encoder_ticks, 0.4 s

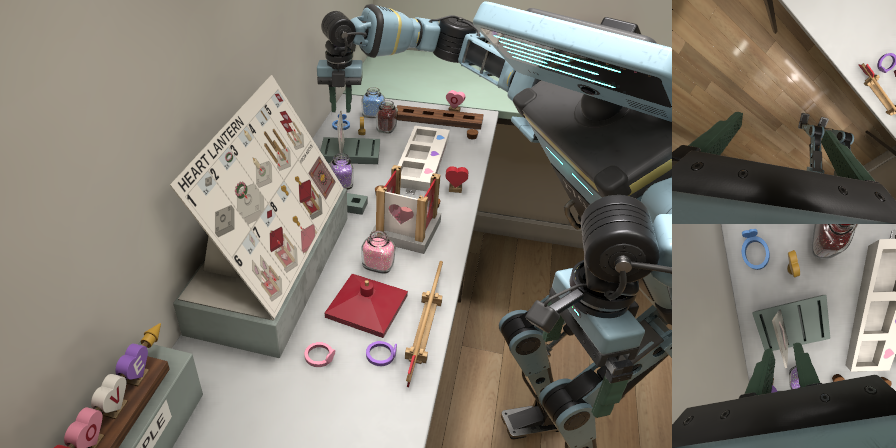R joints 137 76 -92 81 -88 102 -65, 488 -568 143, -1 0 -100, -95 32 1, 27. L joints 21 115 31 105 119 -99 26, 418 436 268, 0 0 -100, 0 -100 0, 110. Torso joints 312. Base. Camera 803 856 889, -16 -77 -61, -97 22 -3
3605,2911,997,2975,1043,3205,1303,27,2290,3359,2398,3238,3397,919,2349,110,312,0,0,2048

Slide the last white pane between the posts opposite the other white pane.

3560,2922,988,2990,1040,3151,1307,27,2290,3359,2398,3238,3397,919,2349,110,312,0,0,2048
